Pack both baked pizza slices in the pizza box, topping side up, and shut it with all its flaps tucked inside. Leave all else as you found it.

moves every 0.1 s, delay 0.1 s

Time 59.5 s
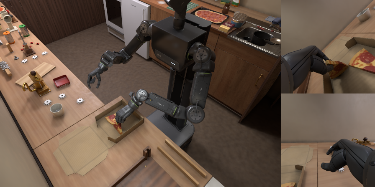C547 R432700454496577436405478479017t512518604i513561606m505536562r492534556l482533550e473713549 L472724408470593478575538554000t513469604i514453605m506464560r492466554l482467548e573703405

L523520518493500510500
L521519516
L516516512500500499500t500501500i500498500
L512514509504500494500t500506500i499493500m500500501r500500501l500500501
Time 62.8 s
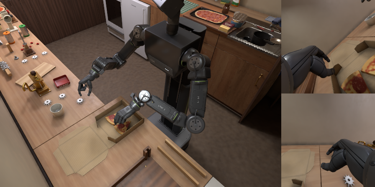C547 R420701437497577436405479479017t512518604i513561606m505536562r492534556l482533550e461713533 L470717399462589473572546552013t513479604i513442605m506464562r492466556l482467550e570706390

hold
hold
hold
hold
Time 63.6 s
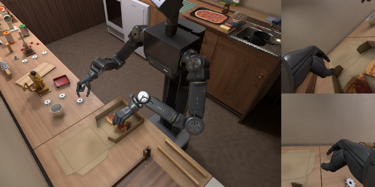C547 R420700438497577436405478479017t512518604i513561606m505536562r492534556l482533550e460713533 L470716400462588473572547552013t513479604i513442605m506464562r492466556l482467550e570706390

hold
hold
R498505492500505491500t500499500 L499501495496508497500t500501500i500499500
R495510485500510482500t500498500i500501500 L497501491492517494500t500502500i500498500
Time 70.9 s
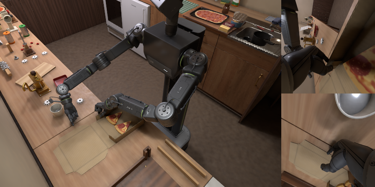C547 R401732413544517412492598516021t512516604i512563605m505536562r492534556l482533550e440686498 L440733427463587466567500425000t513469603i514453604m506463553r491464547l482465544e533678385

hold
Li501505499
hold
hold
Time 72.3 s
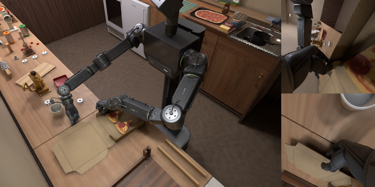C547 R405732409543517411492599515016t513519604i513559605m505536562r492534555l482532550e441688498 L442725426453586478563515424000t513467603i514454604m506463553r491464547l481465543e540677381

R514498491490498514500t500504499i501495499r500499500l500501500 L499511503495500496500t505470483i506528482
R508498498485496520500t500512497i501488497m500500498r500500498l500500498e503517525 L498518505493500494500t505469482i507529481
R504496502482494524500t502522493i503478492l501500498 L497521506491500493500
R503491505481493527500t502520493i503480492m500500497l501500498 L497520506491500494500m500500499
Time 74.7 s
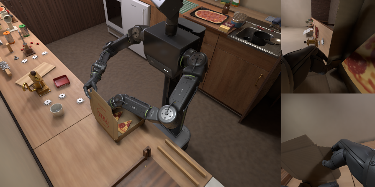C547 R436694429535544417412484455007t512526604i512556606m506536560r492534554l482534548e448697548 L441734428450576459564500423000t512467603i514454604m506462552r491463547l481464543e536684386

Ri500496499m500500502l500500501
hold
Ri500496499 L501499500
Rl501500501
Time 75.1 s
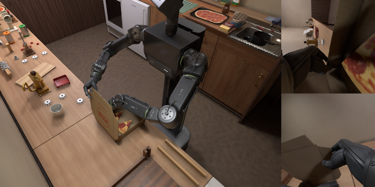C547 R436694429535544417412484455006t512526604i513553606m506536562r492534555l481534549e448697548 L441733428450576459564500423000t512467603i514454604m506462552r491463547l481464543e536684386

hold
Lt507469482
Rl500499501
R502499501500500501500i500497500 L502500500
R504499502500501503500m499501501 L502502500
R509500505499501506500 L503503500499500501500
R518501512498501512500 L503503500498500502500
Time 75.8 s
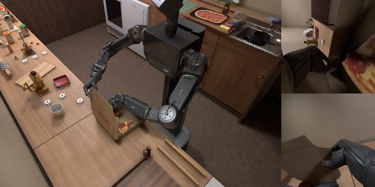C547 R436694429534545417412482455005t512526604i513552606m505537562r492534556l482533550e449697549 L441733428450576459564500423000t513467603i514454604m506462552r491463547l481464543e536684386

R523502516498501516500 L503503500498500502500
R520502513498501513500
R513501507499501508500m501499500
R506500502i500498499
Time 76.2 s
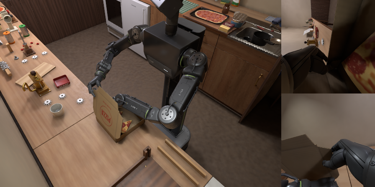C547 R441695433526547416415470457005t512526604i513552606m505537563r492534556l482533550e455701553 L441734428449575457564500423000t513467603i514454604m506462552r491463547l481464543e537685386

hold
Ri500499499
hold
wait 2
R493499492501499493500m499500500
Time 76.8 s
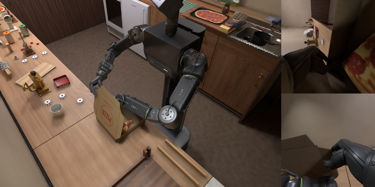C547 R442695434525547415415468457005t512526604i513552605m506536562r492534556l482533550e455701553 L441734428449574457564500423000t513467603i514454604m506462552r491463547l481464543e537685386

R484497485502498486500
R476497479503498481500
R472496477503498478500
R471496476503498477500
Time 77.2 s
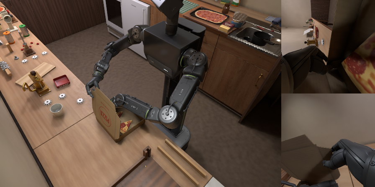C547 R436694429535544417412484455005t512526604i513552605m505536562r492534556l482533550e449697548 L441734428449574457564500423000t513467603i514454604m506462552r491463547l481464543e537685386

R473495477503499478500t500502500i500501500
R479495482502499484500t500504500
R486496488t500504500
Rt500504500i500501500
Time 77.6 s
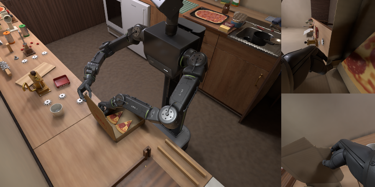C547 R429693422544538419412503453003t512529604i513553605m505536562r492534556l482533550e443693541 L441734428449574457564500423000t513467603i514454604m506462552r491463547l481464543e537685386

Rt500504500
Rt500504500
Rt500504500
Rt500504500
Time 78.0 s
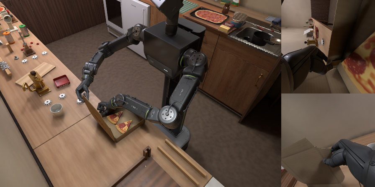C547 R428693422544538419412503453000t513533604i513554605m505536562r492534556l482533550e442693540 L441734428449574457564500423000t513467603i514454604m506462552r491463547l481464543e537685386

Rt500501500
Rt501508497i501491498m500500499r500500499l501500499
Rt502519491i503479492m500500497r500500497l501500498
Rt504528482i506470484
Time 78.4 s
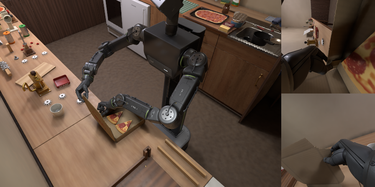C547 R428693422544538419412503453000t513538603i513550604m505536561r492534555l482533550e442693540 L441734428449574457564500423000t513467603i514454604m506462552r491463547l481464543e537685386

Rt504528482i506472483m500500497l501500498
Ri506471482m500500497r500500498l501500498
Rr500500498
R500499500m500500497r500500498l500500498
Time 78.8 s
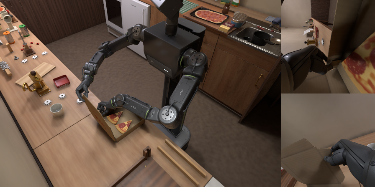C547 R428693422544538419412503453000t513540602i514549604m505537557r492534552l483533547e442693540 L441734428449574457564500423000t513467603i514454604m506462552r491463547l481464543e537685386

Rr500500498l500500498 Lt508469481i507528482
R500500500
Rm500500498r500500498l500500498
hold
R501499500
Rm500501498r500501498l500501499
hold
R501500500
R501502500
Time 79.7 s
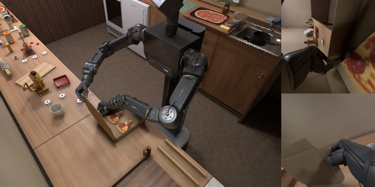C547 R428693422544538419412503453000t513540602i514549604m505538553r492534548l482534543e442693540 L441734428449574457564500423000t513467603i514454604m506462552r491463547l481464543e537685386

R501503500 L501502500t504483493i503516493
Rt504526483i506471482r499501499l500501499 L501501500t499500500i500501500
Lt500501500i500499500
Lt501501500i500499500
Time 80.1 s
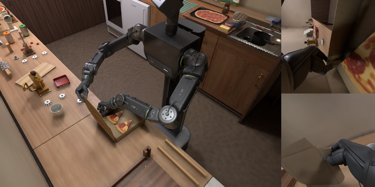C547 R428693422544538419412503453000t514540602i514549604m505538553r491535547l482534543e442693540 L441734428449575457564500423000t512469604i513452605m506462552r491463547l481464543e537685386

L503496499501499501500t501499499i500501499
L507488499503498501500t501500500i500500499
L513476498507495502500t500506500i499495500m500500501r500500501l500500501
L520464497511492503500t500511501i499491500m500501505r500501503l501502502
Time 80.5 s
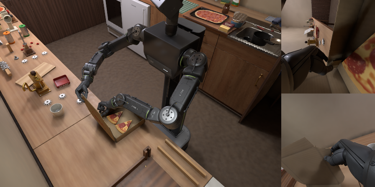C547 R427693422544538419412503453000t514540602i514549604m505538553r491535547l482535543e442693540 L442731428449575458566503425002t513470604i513448605m506462552r491463547l481464543e539685385

L526455494516489506500t500511501i500493500l501502503
L530451489520487509500i500493500m500501506r500502505l501502505
L533451482524485512500t500504500r500501502l500500503
L535453475527483516500t500502500m499500504r500502503l500500502
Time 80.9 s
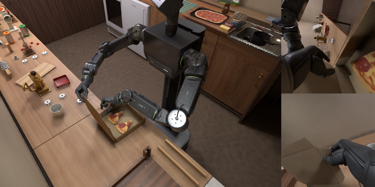C547 R428693422544538419412503453000t514540602i514549604m505538553r491535547l482535543e442693540 L449719426448578465573519434015t513480604i513441605m506463558r491465551l482467547e546685381

L536455470530481519500t500503500i500498500m499500503r500501503l500500501
L537456467531480521500m500500503l500500501
L537457465532480522500t500503500i500498500l500500501
L537457465532480522500r500500502l500500501
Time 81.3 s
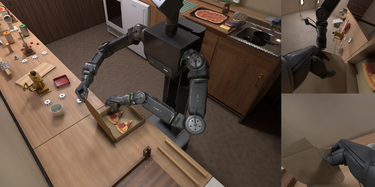C547 R428693421544538419412503453000t514540602i514549604m505538553r491535547l482535543e442693540 L461703417437575481576555465020t513483604i513438605m505463562r491466554l481466548e571693379

L533457464532481520500t500502500i500498500e555516513
L526456463532482517500l501500501
L517455461533485512500
L508454459534488507500t500501500
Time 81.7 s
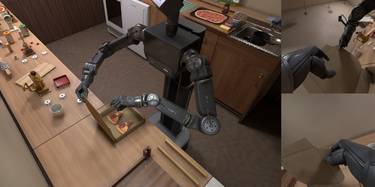C547 R428693421544538419412503453000t514540602i514549604m505538553r491535547l482535543e442693540 L470689406426567492567574502022t512485604i513436605m506463562r491467556l482467549e586696383

Rt502525484i506470482r500501500 L501453459534490504500l500501501
L496453459534492502500
L494454461532493502500t500501500
L494457464529494502500
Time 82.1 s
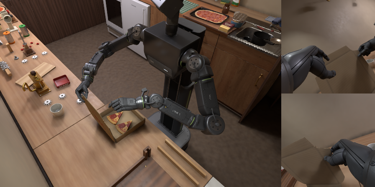C547 R428693421544538419412503453000t514540602i514549604m505538553r491536547l482535543e442693540 L469675393424564509563570535023t512485604i513436605m506463562r491467556l482467550e585691379

L496466472523495501500
L498478483514497501500
hold
hold
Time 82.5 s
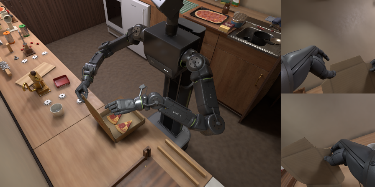C547 R428693421544538419412503453000t514540602i514549604m505538553r491536547l482535543e442693540 L468666386422560519560562550024t512486604i513436605m506463562r491467556l482467550e583687376

hold
hold
hold
L492501494504500496500t500499500
L484502486507500492500t500498500i500502500
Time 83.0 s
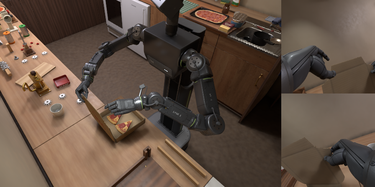C547 R428693421544538419412503453000t514540602i514549604m505538553r491536547l482535543e442693540 L468666386423561519560561551023t512486604i513436605m506463562r491467556l482467550e583687376

L475504480511500487500t500494500i500505500r500500499l501500499
L471506479512500484500t500498500i500501500l501500500e467478489
Re498497500 L474511488511501486500t500496500i500503500
L480514500508500490500t501488498i501511498m500500498r500499498l500499498
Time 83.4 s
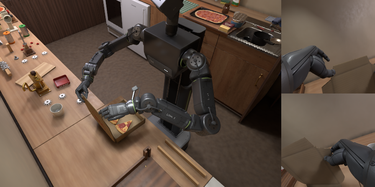C547 R428693421544538419412503453000t514540602i514549604m505538553r491536547l482535543e442693540 L460668380432568527568545558019t512482604i513439605m506463562r491467555l482467550e574681373

L485518509505500494500t500499500i500501500m499500500r500499500l500499500
L488518514503500496500t501491498i501508498m500500499r500500499l500500499
L492514511t499502501i499498501m500500501r500500501l500501501
Lt500498501i500502501
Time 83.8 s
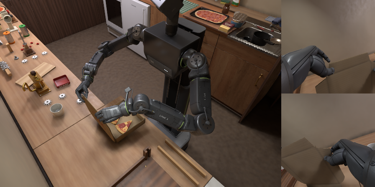C547 R428693421544538419412503453000t514540602i514549604m505538553r491536547l482535543e442692541 L455674383436571531571538559007t513475603i513446604m505463562r492466554l482467549e569683374

Lt499499501i499500501r500500501l500500501
Lt500496500i500503500
L501500502t500495500i500504500
Lt500495500i500504500
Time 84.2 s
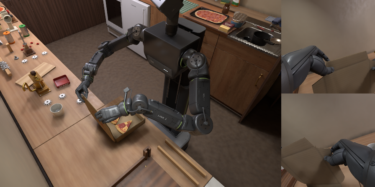C547 R428693421544538419412503453000t514540602i514549604m505538553r491536547l482535543e442692541 L455675383437571531571538559005t513473604i513447605m506463562r492466555l482467550e568683374

Lt500496500i500504500
Rt502525485i506470481 Lt500496500i500504500
Lt500495500i500504500
Lt500499500i501504500
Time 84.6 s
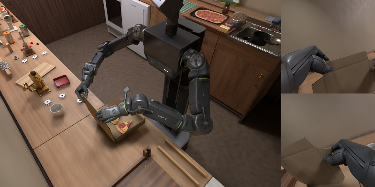C547 R428693421544538419412503453000t514540602i514549604m505538553r491536547l482535543e442692541 L455675384437571531571538559000t513469605i513451605m506463562r492466555l482467550e568683374

Lt500501500i501505500
Lt501495499i501504499
Lt502481492i503516492m500500498r500500498l500500499
Lt504468483i505526484m500500497l501500498
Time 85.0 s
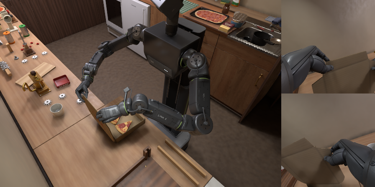C547 R428693421544538419412503453000t514540602i514549604m505538553r491536547l482535543e442692541 L455675384437571531571538559000t513467605i515454605m506463562r492466555l482467550e568683374

Lt505465478i506531479r500500497
L501499500499500501500t504467480m500500497l501499498
L503499501494500508500m500500497r500500498l501500498
L505500502488500515500r500500498
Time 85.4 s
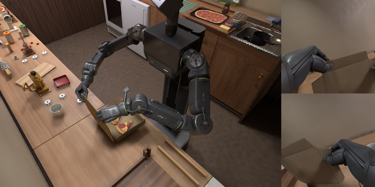C547 R428693422544538419412503453000t514540602i514549604m505538553r491536547l482535543e442692541 L455675384436570530570539559000t514465604i514455605m506463558r492466552l483467547e569684375

L507501504483500521500m500500497r500500498l500500498
L507501505481500524500
L507502506480500525500i507530480m500500498r500500498l500500498
L507503506480500525500m500500498r500500498l500500498
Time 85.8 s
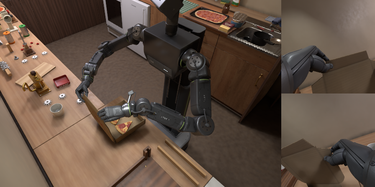C547 R428693421544538419412503453000t514540602i514549604m505538553r491536547l482535543e442692541 L456675385421558518558565549000t514465604i514455605m506463555r492466550l482467545e574693379

L507505506479500525500
L508506506479500525500
L508508506479499526500t503468481m500499498r500499499l500499499
L508509506480499526500
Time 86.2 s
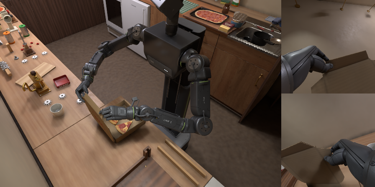C547 R428693421544538419412503453000t514540602i514549604m505538553r491536547l482535543e442692541 L458676386408538507538587532000t514465604i514455605m506463554r492466549l482467544e577706390

L508511506480499526500
L507513506480500525500
L507516506479500525500t502469481r500499499l500499499
L505518506479500525500
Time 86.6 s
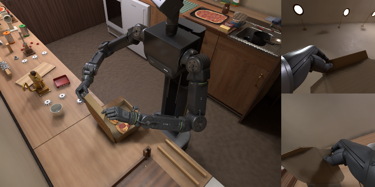C547 R428693421544538419412503453000t514539603i514548604m505538553r491536547l482535543e442692540 L460678387401513501513599511000t514463603i514454605m506462552r492465548l482466543e575717405

L504520505480500525500
L502520504481500524500t503472483i507532479r499499499
L501516503486500517500
Lt503478489i505526486r500499500
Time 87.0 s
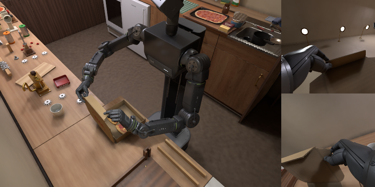C547 R428694421544538419412503453000t513539603i514548604m505538553r491536547l482535543e442692540 L461683388401488501488599490000t512462603i514453605m506462552r491464547l482465542e568721413

L500502501499500502500t502492497i502509497r501500500
L500496501503500497500t501500500i500499500
L500492501505500495500t501501500i499498500r500501500
L501491501505500494500t500499499i499501499
